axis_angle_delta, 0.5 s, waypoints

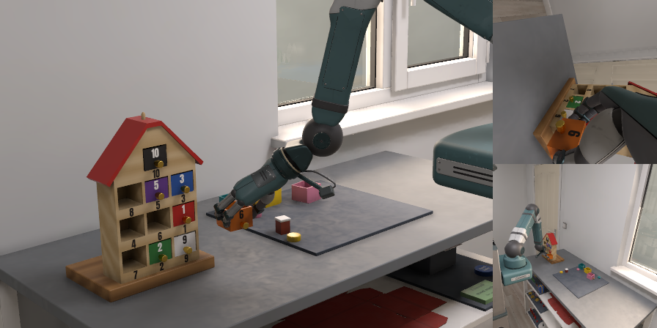R 463 369 122, 64 -6 -76, 8 100 -1, 47, tips 15 14 124, 21 76 125, 4 76 125. Base. Camera -755 1270 638, 77 -58 -26, -61 -79 -3

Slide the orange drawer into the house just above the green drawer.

position: -1.0 12.5 0.9; rotation: 0.00 -0.02 1.00 8.5; gripper: 3.3; thumb: 0.1 1.4 -0.2; index: 0.0 -0.9 -0.2; middle: 0.0 -0.6 -0.2
base: 0.0 0.0 0.0
